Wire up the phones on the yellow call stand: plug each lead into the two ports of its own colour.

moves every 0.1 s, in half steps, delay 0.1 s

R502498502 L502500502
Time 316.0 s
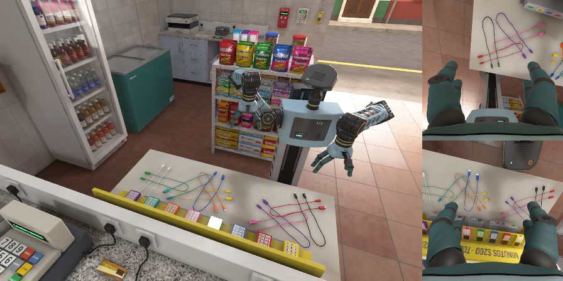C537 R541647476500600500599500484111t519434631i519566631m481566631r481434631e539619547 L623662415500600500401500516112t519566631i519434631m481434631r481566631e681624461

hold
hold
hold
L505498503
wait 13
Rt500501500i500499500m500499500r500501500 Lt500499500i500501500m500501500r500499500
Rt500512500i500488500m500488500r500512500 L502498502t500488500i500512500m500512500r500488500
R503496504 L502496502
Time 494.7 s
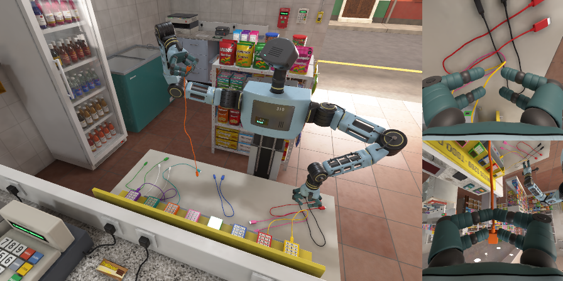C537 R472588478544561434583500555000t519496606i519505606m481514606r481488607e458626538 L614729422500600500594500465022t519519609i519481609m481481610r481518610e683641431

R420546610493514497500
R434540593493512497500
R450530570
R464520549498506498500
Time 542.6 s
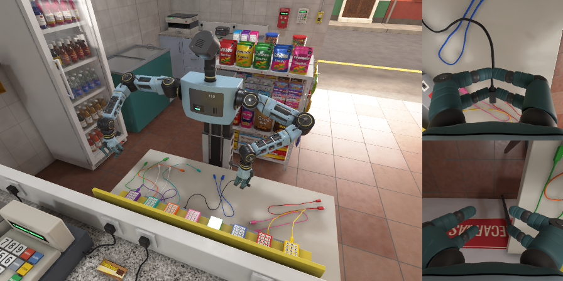C537 R352725511495600493594502465047t519468615i519532615m481532615r481469615e378636579 L540725451499600500563500577000t519504608i519494608m481489607r481510607e611648477

L427446456503618504500
L420514453504618501500
L415570446504618499500
L411610435502614500500
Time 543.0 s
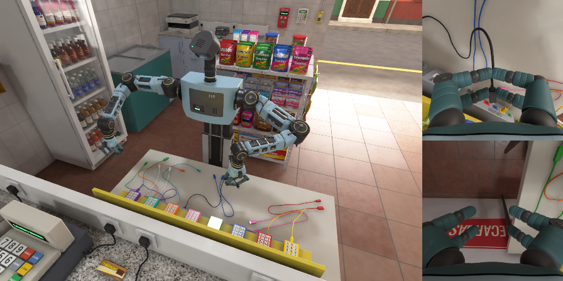C537 R352725511495600493594502465047t519468615i519532615m481532615r481469615e379636579 L527720442499600504599500514000t519504608i519494608m481489607r481510607e599657466

L410628427500606502500
L419624421500582502500
L431610423498558500500
L451582434498532500500
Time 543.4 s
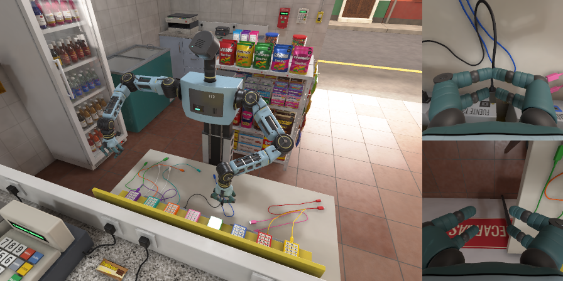C537 R352725511495600493594502465047t519468615i519532615m481532615r481469615e379636579 L513740430502600506593501464000t519504608i519494608m481489607r481510607e580669459

L468558449
L484532466
L494518481
hold
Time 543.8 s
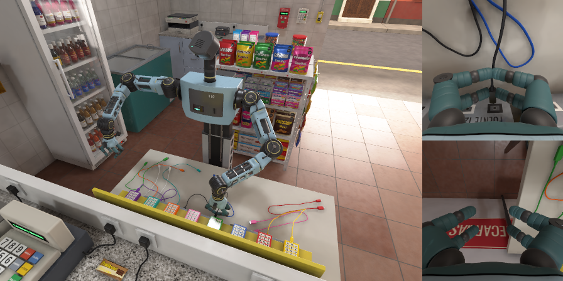C537 R352725511495600493594502465047t519468615i519532615m481532615r481469615e379636579 L508747423502600506591501458000t519504608i519494608m481489607r481510607e571672457

hold
hold
hold
L501502496494498503500
L501504492491496504500
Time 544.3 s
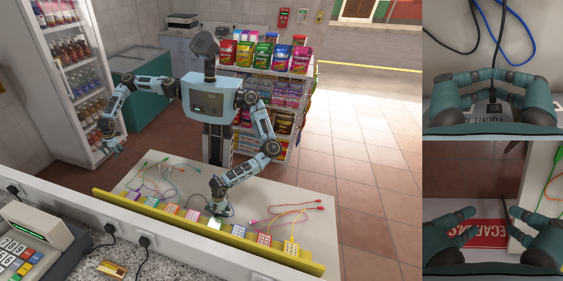C537 R352725511495600493594502465047t519468615i519532615m481532615r481469615e379636579 L508748423502600505591500458000t519504608i519494608m481489607r481510607e571672457

L500504488491496504500
L498502488
L498500488
L496500489
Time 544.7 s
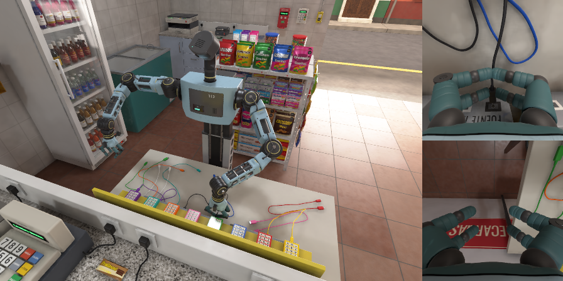C537 R352725511495600493594502465047t519468615i519532615m481532615r481469615e379636579 L508748421500600501591500460000t519504608i519494608m481489607r481510607e571672457

L496498487
L498500486
L497498484
L497500482
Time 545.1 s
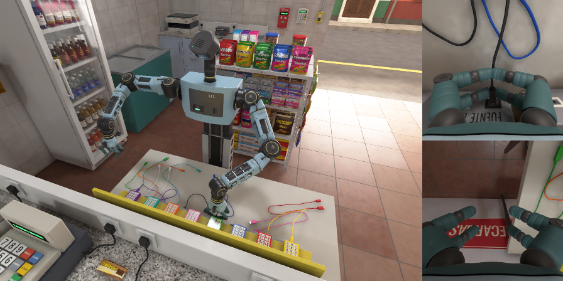C537 R352725511495600493594502465047t519468615i519532615m481532615r481469615e379636579 L507748419500600501591500460000t519504608i519494608m481489607r481510607e569672457

L494500481
L494500479
L495500483500500500500
hold
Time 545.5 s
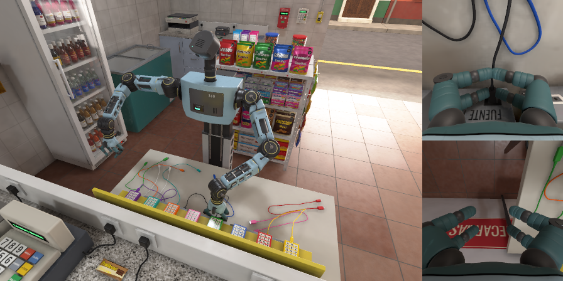C537 R352725511495600493594502465047t519468615i519532615m481532615r481469615e378637579 L506748417500600501591500460000t519504608i519494608m481489607r481510607e568672456

hold
hold
hold
L501498496
L502498502i500521477m500521479r500479479e508492497
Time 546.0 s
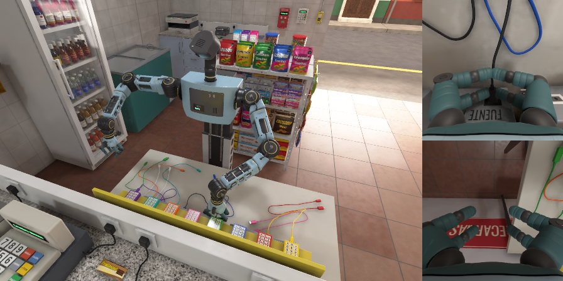C537 R352725511495600493594502465047t519468615i519532615m481532615r481469615e378637579 L506748417500600500591500459000t519504608i519494608m481489607r481510607e568672456

L503498504t500491490i500516484m500517485r500484485
Lt500502498i500502496m500505496r500495496
Lt500511501i500491501m500496501r500504501
Lt500512502i500489502m500494502r500506502
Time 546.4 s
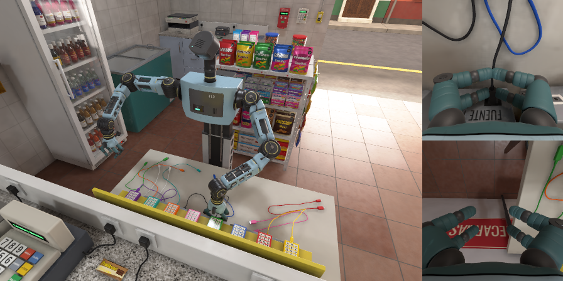C537 R352725511495600493594502465047t519468615i519532615m481532615r481469615e379637579 L506748417500600500591500459000t519506607i519494607m481489607r481511607e569671456

Lt500511503i500488503m500494502
Lt500504501i500494501r500505501
Li500498500m500499500r500501500
Li500501500
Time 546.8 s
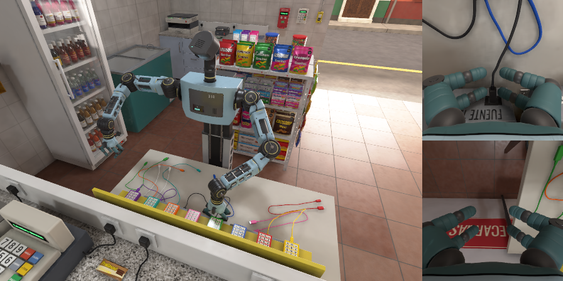C537 R352725511495600493594502465047t519468615i519532615m481532615r481469615e379637579 L506748417500600500591500459018t519517609i519483609m481483609r481517609e569671456

Lt500499500m500501500r500499500
hold
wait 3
R526502499500494500500t500505495i500495495m500495495r500505495 L502474502
R552506497500484500500t500510494i500490494m500490494r500510494 L507448503
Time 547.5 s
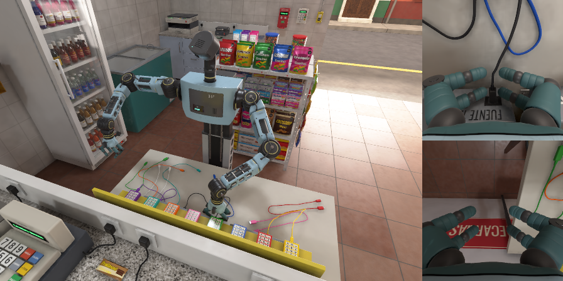C537 R352725511495600493594502466045t519469615i519531615m481531615r481469614e379637579 L506748417500600500591500459016t519516609i519484609m481484609r481516609e569671456

R592512493502470500500 L522410508
R622516490502456500500t500509497i500491497m500491497r500509497 L544392516
R648518487504442499500t500504497i500493496m500493496r500507496 L583402532
R660520485504432497500t500503499i500496499m500496499r500504499 L621430549
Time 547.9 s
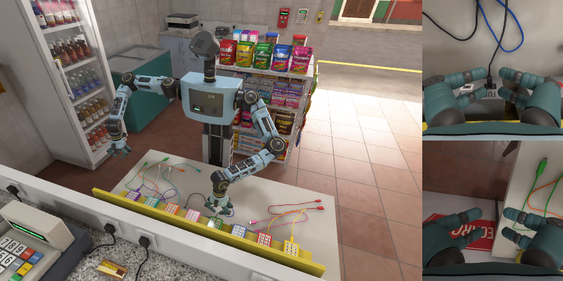C537 R366728510496600494598502482025t519479609i519521610m481521610r481479609e379636580 L510735419500600500591500460016t519516609i519484609m481484609r481516609e575667455

R666522484504424497500t500506497i500491495m500491495r500509495 L651462560
R667522482504418497500t500499501i500500501m500500501r500500501 L664484566
R669524481504416499500t500504498i500494497m500494497r500506497 L669494569
R667524480504414499500t500498502i500503503m500503503r500496503 L667498569
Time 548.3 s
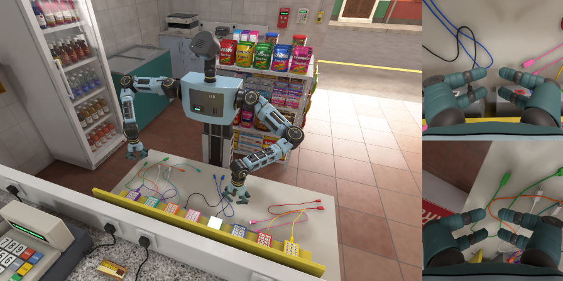C537 R396732506499600495595502530017t519482608i519516607m481516607r481484607e377640573 L536728429499600499591500460016t519516609i519484609m481484609r481516609e601655467

R668524486506414499500i500503502m500503502r500497502e490552400 L658500567
R669524492506416499500 L643500561
R669522504504422501500 L614502548
R667524514502428502500 L584504536500500500500
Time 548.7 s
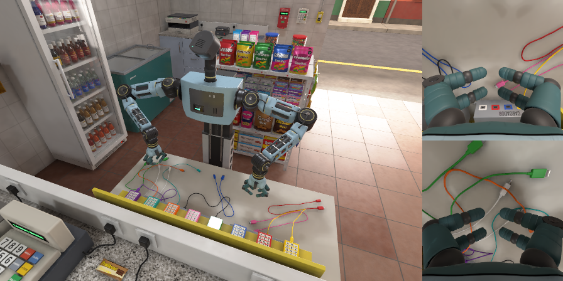C537 R424736504500600499571500571020t519482609i519518609m481518609r481482609e376650556 L560728439500600500591500459016t519516609i519484609m481484609r481516609e614639481

R655534523502442500500 L551506521
R635546524500454500500 L526506511
R595556519500472500500
R555556512
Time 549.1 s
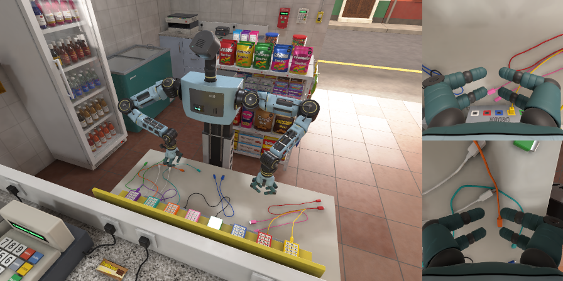C537 R445742507500600500549500587020t519482609i519518609m481518609r481482609e380660542 L567729441499600500591500459016t519516609i519484609m481484609r481516609e616635485

R524542508
R507524505
R501510504500500498500
hold
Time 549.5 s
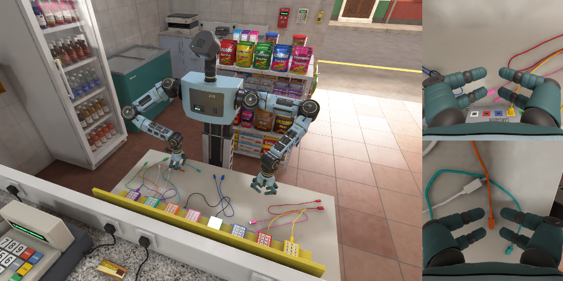C537 R450748508500600500546500589020t519482609i519518609m481518609r481482609e385666537 L567729441500600500591500459016t519516609i519484609m481484609r481516609e616634485

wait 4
L498498502
R496500501
hold
hold
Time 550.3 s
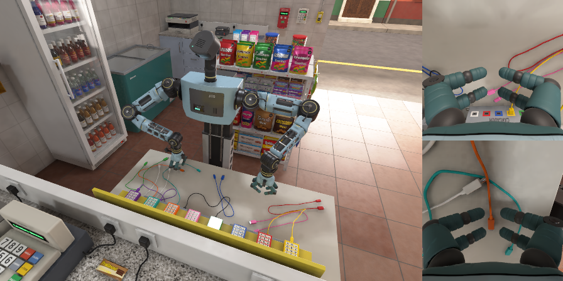C537 R449749508500600500546500589020t519482609i519518609m481518609r481482609e384666538 L567729441500600500591500459016t519516609i519484609m481484609r481516609e616635485

L499498504
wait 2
R498510502 L498500502
R496520501
R496532501e505508493
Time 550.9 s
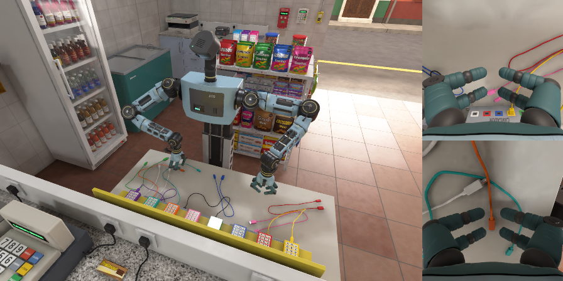C537 R449749508500600500546500589020t519482609i519518609m481518609r481482609e385666538 L567729442500600500591500459016t519516609i519484609m481484609r481516609e616635485

R498536500e506510491
R498534502 L500498502
R498524502
R498516502
